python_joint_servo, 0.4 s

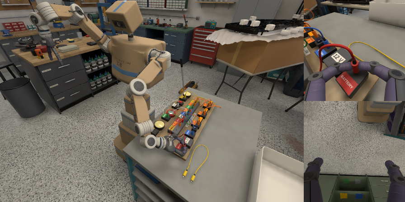R joints 148 10 -146 67 -84 64 32, 429 -291 1225, 2 0 -100, 0 100 0, 126, tips 0 -74 146, 0 74 147. L joints 81 0 130 64 6 63 36, 267 607 893, -68 58 -44, 67 74 -7, 8, tips 0 14 129, 0 -10 129. Torso joints 527. Base. Camera 744 729 1551, -64 -48 -60, -60 80 0
right.servo_j([2.579, 0.170, -2.546, 1.171, -1.468, 1.119, 0.554])
right.gripper.move(0.126)
right.move_thumb(0.000, -0.074, 0.146)
right.move_index(0.000, 0.074, 0.147)
left.servo_j([1.415, -0.003, 2.269, 1.112, 0.106, 1.101, 0.629])
left.gripper.move(0.008)
left.move_thumb(0.000, 0.014, 0.129)
left.move_index(0.000, -0.010, 0.129)
torso.move(0.527)
base.move(0.000, 0.000, 0.000)

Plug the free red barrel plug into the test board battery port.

right.servo_j([2.580, 0.169, -2.547, 1.171, -1.469, 1.120, 0.553])
left.servo_j([1.416, -0.005, 2.268, 1.114, 0.109, 1.101, 0.629])
left.gripper.move(0.000)
left.move_thumb(0.000, -0.003, 0.116)
left.move_index(0.000, 0.014, 0.114)
